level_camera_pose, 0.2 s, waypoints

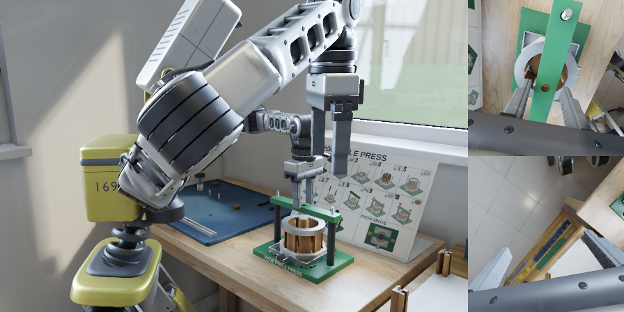R 139 131 568, 0 100 0, -3 0 100, 110. L 185 362 1013, 1 100 0, -74 0 -67, 44. Base. Camera 535, 0 22 98, 100 2 0
R535533392500600500497500600110 L546590503501600500426500433044 B500500500

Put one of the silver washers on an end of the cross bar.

L546586506500600500426500433044
